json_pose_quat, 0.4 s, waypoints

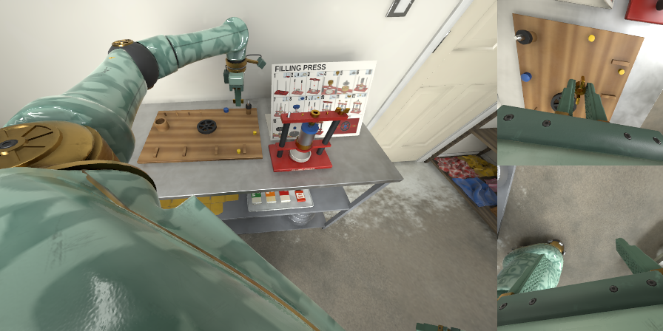R 352 -449 722, -1 0 -100, 0 -100 0, 110. L 548 452 972, 0 0 -100, -78 -62 0, 17. Base. Head 40 55. Camera 124 47 1359, 44 37 -82, 64 -77 0
{"right": {"position": [0.352, -0.449, 0.722], "rotation": [0.000, -1.000, 0.000, 0.003], "gripper": 0.110}, "left": {"position": [0.548, 0.452, 0.972], "rotation": [0.002, 0.901, -0.434, -0.001], "gripper": 0.017}, "base": [0.000, 0.000, 0.000], "head": [0.695, 0.954]}

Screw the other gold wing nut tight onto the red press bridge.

{"right": {"position": [0.351, -0.449, 0.722], "rotation": [0.001, -1.000, 0.000, 0.002]}, "left": {"position": [0.612, 0.338, 1.057], "rotation": [0.003, 0.872, -0.489, 0.001], "gripper": 0.007}}
